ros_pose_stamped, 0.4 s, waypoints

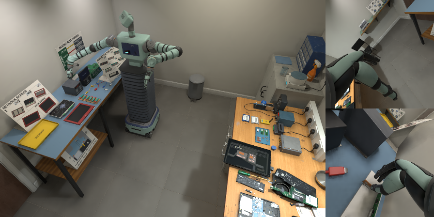R 276 -710 53, 0 0 -100, 100 -3 0, 15, tips 13 26 104, 20 53 105, 6 53 106. L 480 342 343, 0 0 -100, -100 0 0, 81, tips 13 10 103, 18 -89 104, 3 -89 105. Base. Camera 1769 925 1413, -68 -24 -70, -31 95 -2
right_pose: {position: {x: 0.2759, y: -0.7101, z: 0.0534}, orientation: {x: 0.717, y: 0.697, z: 0.002, w: 0.001}}
right_gripper: {position: 0.0148}
right_thumb: {thumb_x: 0.0126, thumb_y: 0.0256, thumb_z: 0.1045}
right_index: {index_x: 0.0203, index_y: 0.0530, index_z: 0.1054}
right_middle: {middle_x: 0.0056, middle_y: 0.0530, middle_z: 0.1057}
left_pose: {position: {x: 0.4797, y: 0.3419, z: 0.3433}, orientation: {x: 0.707, y: -0.707, z: -0.001, w: 0.001}}
left_gripper: {position: 0.0806}
left_thumb: {thumb_x: 0.0127, thumb_y: 0.0103, thumb_z: 0.1033}
left_index: {index_x: 0.0178, index_y: -0.0890, index_z: 0.1043}
left_middle: {middle_x: 0.0034, middle_y: -0.0895, middle_z: 0.1053}
base: {forward: 0.0000, left: 0.0000, turn_left: 0.000}

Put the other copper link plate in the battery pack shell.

right_pose: {position: {x: 0.2767, y: -0.7099, z: 0.0272}, orientation: {x: 0.709, y: 0.706, z: -0.002, w: -0.002}}
right_thumb: {thumb_x: 0.0127, thumb_y: 0.0256, thumb_z: 0.1045}
right_index: {index_x: 0.0203, index_y: 0.0531, index_z: 0.1054}
right_middle: {middle_x: 0.0055, middle_y: 0.0521, middle_z: 0.1057}
left_pose: {position: {x: 0.4796, y: 0.3420, z: 0.3434}, orientation: {x: 0.707, y: -0.707, z: -0.001, w: 0.001}}
base: {forward: 0.0001, left: -0.0001, turn_left: 0.001}
